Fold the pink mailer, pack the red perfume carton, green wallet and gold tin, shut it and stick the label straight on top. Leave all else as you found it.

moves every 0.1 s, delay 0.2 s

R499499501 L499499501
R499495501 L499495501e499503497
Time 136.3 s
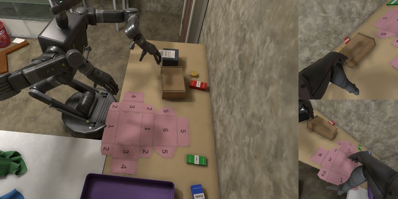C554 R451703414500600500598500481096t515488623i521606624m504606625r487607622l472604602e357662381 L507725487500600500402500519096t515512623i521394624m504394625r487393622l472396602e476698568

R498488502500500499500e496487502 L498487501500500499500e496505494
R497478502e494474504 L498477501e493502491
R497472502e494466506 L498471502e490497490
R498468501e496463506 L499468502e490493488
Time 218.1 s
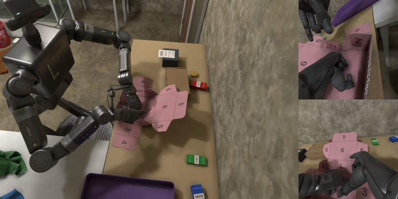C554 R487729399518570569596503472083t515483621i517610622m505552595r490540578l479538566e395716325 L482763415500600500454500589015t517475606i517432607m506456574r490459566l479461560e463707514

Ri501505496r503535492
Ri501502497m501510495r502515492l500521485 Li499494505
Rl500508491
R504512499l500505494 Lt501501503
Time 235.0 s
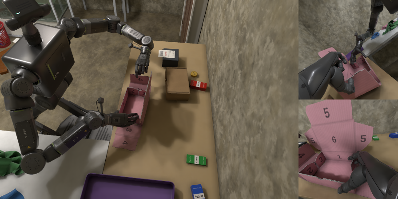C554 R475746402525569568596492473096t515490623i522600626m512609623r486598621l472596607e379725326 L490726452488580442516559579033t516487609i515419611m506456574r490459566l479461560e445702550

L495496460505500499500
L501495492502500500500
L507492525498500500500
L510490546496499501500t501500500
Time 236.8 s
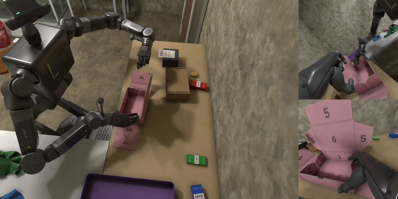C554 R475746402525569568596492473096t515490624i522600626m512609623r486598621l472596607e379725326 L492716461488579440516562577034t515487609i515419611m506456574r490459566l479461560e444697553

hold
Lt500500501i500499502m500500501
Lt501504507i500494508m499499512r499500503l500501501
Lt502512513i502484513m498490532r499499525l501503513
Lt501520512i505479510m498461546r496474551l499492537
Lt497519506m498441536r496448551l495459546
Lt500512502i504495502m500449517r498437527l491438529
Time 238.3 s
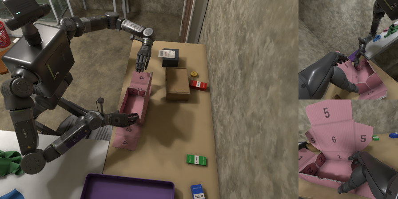C554 R475746402525569568596492473096t515490624i522600626m512609623r486598621l472596607e379725326 L493717463487578439516563576087t515505624i521403626m504401625r487400622l473408608e444698553

L504502516496500501500t500488500i500510500m500512500r500511500l500509499e494510502
L504503516496500501500t500489500i500510500m500512500r500512500l500509499e494513500
L504502515497500501500t500490500i500511500m500512500r500512500l500511500e494512500
L504502515497500500500t500491500i500512500m500512500r500512500l500512500e494512499
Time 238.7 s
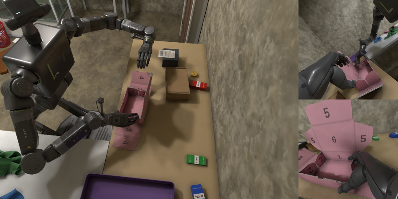C554 R475746402525569568596492473096t515490624i522600626m512609623r486598621l472596607e379725326 L494717469487575435515566573058t515489625i521417626m504416625r487415622l473421609e441700555

L503504515497500501500t500491500i500513500m500512500r500513500l500505500e495510499
L503505514497500501500t500490500i500507500m500510500r500511500l500504500e496508499
L503506513497500501500t500494500i500507500m500505500r500506500e497507499
L503508512497500501500t500495500m500503500r500503500e497509497
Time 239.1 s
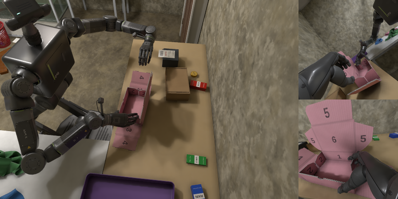C554 R475746402525569568596492473096t515490624i522600626m512609623r486598621l472596607e379726326 L495718475487572432515569570034t515479625i521429626m504429625r487428622l473433609e439705554

L503510511t500497499i500504499e497512496
L502512510498500500500t501489497i500506498m500504499e497514494
L502513509498500500500t500498500i500500499m500501500e498513494
L503513509498500501500i500498501
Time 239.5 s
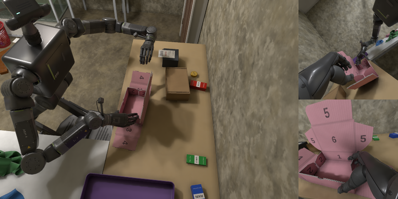C554 R475746402525569568596492473096t515490624i522600626m512609623r486598621l472596607e379725326 L496722481486569429513573567017t515470625i521438626m504437626r487437622l473435609e438708554

L503513508498500501500i500497501
L502513507m500499500
L501513506499500500500t500501500
L501513503499500500500
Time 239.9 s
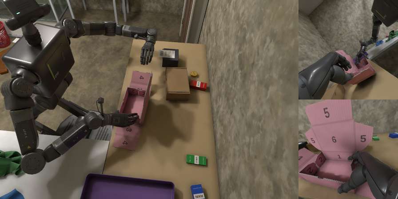C554 R475746402525569568596492473096t515490624i522600626m512609623r486598621l472596607e379725326 L497726485485566427513575565014t515467624i521438625m504439625r487437622l473435609e437712551

L501513501499500500500
L501512499
L500512497
L500512495500500500500
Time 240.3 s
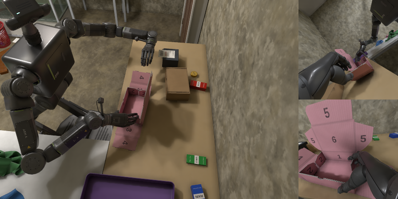C554 R475746402525569568596492473096t515490624i522600626m512609623r486598621l472596607e379725326 L498732487485565425513576563015t515468624i521438625m504438625r487437622l473435609e437714550

L499512494
L499512494
L499512494
L500511494
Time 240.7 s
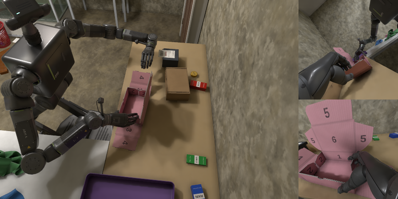C554 R475746402525569568596492473096t515490624i522600626m512609623r486598621l472596607e379725326 L497737486485564425513576563015t515469624i521438625m504438625r487437622l473435609e437716548

L500511493
L498508486
L496501475e499504498
L494495465e499504498
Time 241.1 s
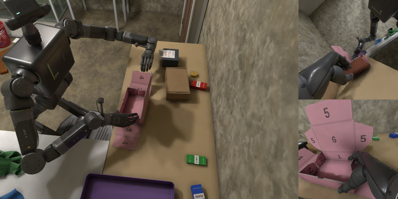C554 R475746402525569568596492473096t515490624i522600626m512609623r486598621l472596607e379725326 L497742484485564425513576563015t515469624i521438625m504438625r487437622l473435609e437719547

L493493460e500505496
L493493460e501506494
L493493461e502506492
L494494463e503506491
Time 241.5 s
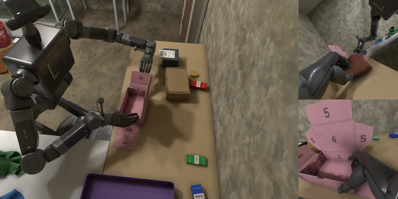C554 R475746402525569568596492473096t515490624i522600626m512609623r486598621l472596607e379726326 L495741472485565425513576563015t515469624i521438625m504438625r487437622l473435609e437721545

L494495464e503506490
L494498468e504506491
L495500472501500500500
L496503477502500500500
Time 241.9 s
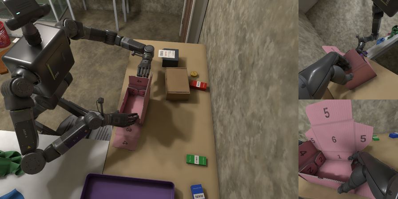C554 R475746402525569568596492473096t515490624i522600626m512609623r486598621l472596607e379725326 L492739459485565425513576563015t515469624i521438625m504438625r487437622l473435609e438723542

L497504482504500499500
L498506485509500498500i500497501
L498506488515500497500i500497501
L499506491518500497500i500496501
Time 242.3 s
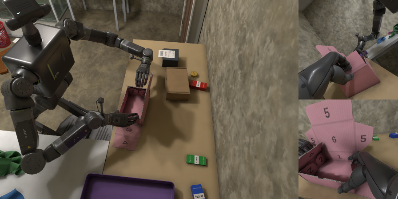C554 R475746402525569568596492473096t515490624i522600626m512609623r486598621l472596607e379726326 L490739449485566427513575565014t515469624i521440625m504439625r487437622l473435609e439724539

L499506492520500497500m500498501
L499506493520500497500i500496501
L499507494520500497500i500499500m500497503e514480501
L499509495520500497500i500500501
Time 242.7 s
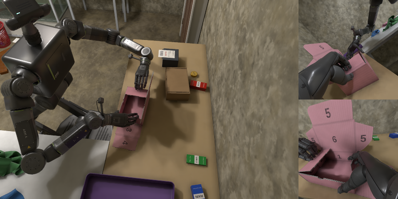C554 R475746402525569568596492473096t515490624i522600626m512610623r486598621l472596607e379725326 L489741446489581442516559579015t515469624i521437625m504440623r487437622l473435609e443719540

L499511495521500497500i500501500m500496504
L500512496517500498500m500495504
L500511497511500499500t500499500m499494505
Lm499494504
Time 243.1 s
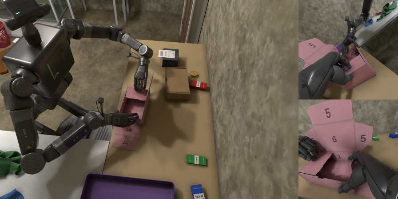C554 R475746402525569568596492473096t515490624i522600626m512610623r486598621l472596607e379725326 L489741445494593464518536591015t515469624i521437626m504441623r487437622l473435609e449711540

hold
Lt500497499m500501500
Li500501500m500502500
L500507500507500500500t500496499m500503499
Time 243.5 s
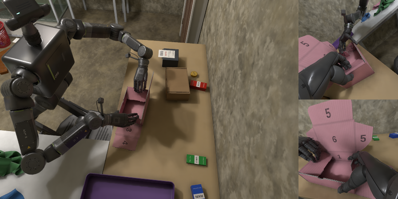C554 R475746402525569568596492473096t515490624i522600626m512610623r486598621l472596607e379725326 L489743445495596472519528594020t515470625i521437625m503433628r487437622l473435609e451710538

L500509499513500498500m500504499
L500511498517500497500m501504499
L500512498517500497500m501504499
L500514499513500498500m501504498
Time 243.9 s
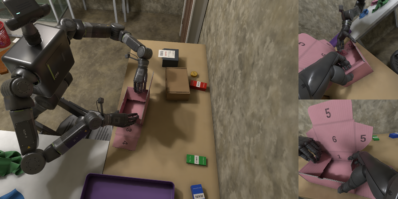C554 R475746402525569568596492473096t515490624i522600626m512610623r486598621l472596607e379725326 L489744445496598479519521596018t515469624i521437626m503435627r487437622l473435609e452708537

L500517501509500499500i500502499
L501520502506500500500t500496499i500503499
L501520503504500500500
L501514502t501496500m499502499
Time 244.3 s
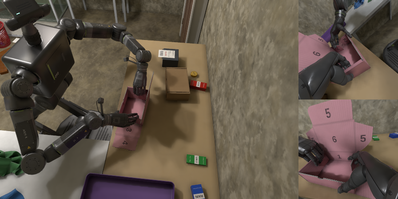C554 R475746402525569568596492473096t515490624i522600626m512610623r486598621l472596607e379725326 L489749444500600497520503598016t515469624i521438625m505438625r487437622l473435609e456706533

hold
hold
Li500501500
Lt500499499
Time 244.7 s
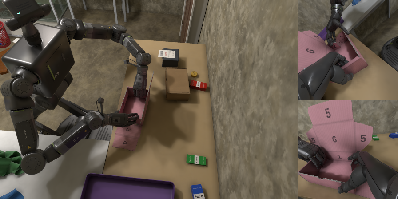C554 R475746402525569568596492473096t515490624i522600626m512610623r486598621l472596607e379725326 L489753445500600499520501598013t515467625i521438625m504439625r487437622l473435609e455708532

L501499501t501488496i500505498m501503499r500506500l500505500
L501497501t502477491i499511496m501505498l500506500
L501495500t504469486i499516494m501508497
L500496498500500500500t503473487i499513495r501506498
Lt503475488
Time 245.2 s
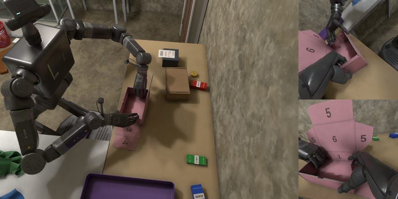C554 R475746402525569568596492473096t515490624i522600626m512610623r486598621l472596607e379725326 L489753446500600500520500598005t516461623i521442624m504441624r487442622l472440609e455708533

hold
L500498498
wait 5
Rt500499500i499503499m495494502r501501500l500503499 L500504498
R499508500t500494498i499509496m495500499r501508498l500509495 L500509498
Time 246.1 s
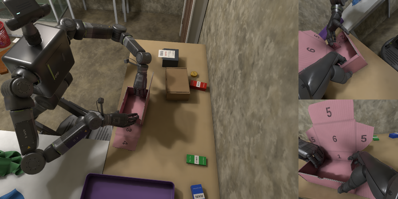C554 R475746402525569568596492473096t515490624i522600626m512610623r487598621l472596607e379725326 L489753446500600500520500598004t516461623i520442624m505442624r488442622l473441609e455707533

R499499500t503488494i499516492m495506496r501512497l500517489 L500508498
R499486499t501487493i499515492m495506496r501517494
R497465499t498491494i499512493m494506496r502517493 Lr500506497
R494451500t498496497i500509495m495504497r503515493l500505496
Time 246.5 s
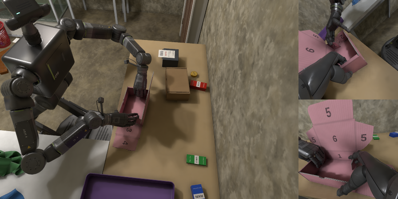C554 R474746402523570568596494473096t517482620i521608623m512616620r485604620l472609599e380725326 L490754446500600500520500598003t516461623i520442624m505442624r488442622l473441609e455708533

R494462501i500508495m495502499r501507497 L499504500
R497483501m497500500r500501500
Ri500506496 Lt502476489m500506497
Ri501506496
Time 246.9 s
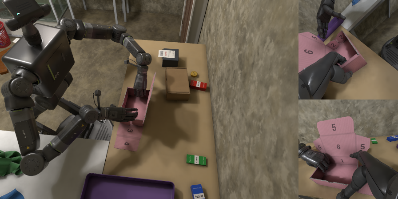C554 R473731402522570568596496472096t515476616i521615620m504620617r488622613l472616593e383720323 L490754445500600500520500598003t516461623i520442624m505442624r487443621l473441609e455708532

Ri501505496
Ri501505496
Rm500499500
Rt500501501i498500499m500486502r499494502
Rt500506504i496494502m500455498r499467505l501485510
